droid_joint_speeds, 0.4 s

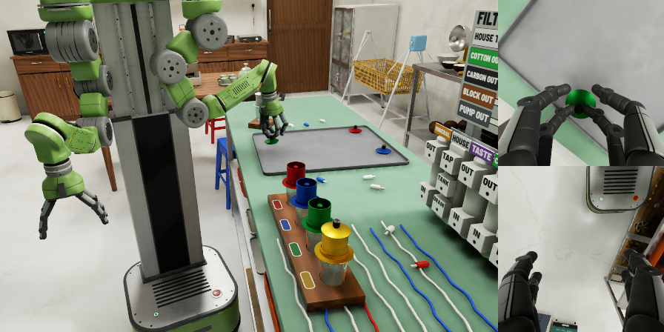R joints 18 -36 60 92 68 -157 -40, 357 -287 60, 0 0 -100, 0 100 0, 126, tips 18 -74 147, 18 74 147, -18 74 147, -18 -74 147. L joints 92 -56 65 107 126 134 -119, 52 452 80, -8 16 -98, 91 42 0, 31, tips 19 23 147, 18 -23 146, -18 -16 150, -18 10 147. Torso joints 698. Base. Camera 1279 -163 579, -84 34 -42, 39 92 -4

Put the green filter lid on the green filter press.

[0.00, 0.00, 0.00, 0.00, 0.00, 0.00, 0.00, 0.00, 0.000, 0.000, 0.000, 0.000, 0.000, 0.000, 0.000, 0.000, 0.000, 0.000, 0.000, 0.000, -0.61, 0.29, 0.38, -0.52, -0.20, 0.28, -0.24, 0.76, 0.000, 0.000, 0.000, 0.000, 0.000, 0.000, 0.000, 0.000, 0.000, 0.000, 0.000, 0.000, 0.000, 0.000, 0.000, 0.000]
